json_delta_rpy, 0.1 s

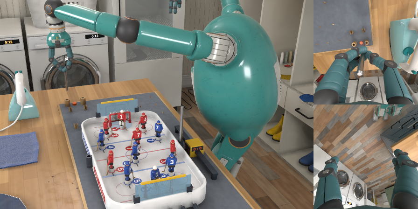R 310 -310 313, 1 0 -100, 0 100 0, 126, tips 0 -75 146, 12 74 147, -12 74 147. L 613 342 185, -4 -2 -100, 92 39 -4, 0, tips 0 6 145, 12 -5 146, -12 -4 146. Base. Camera -131 1643 718, 24 -87 -43, -96 -27 1

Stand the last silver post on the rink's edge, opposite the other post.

{"left": {"position": {"x": -13.4, "y": 19.4, "z": 1.3}}}
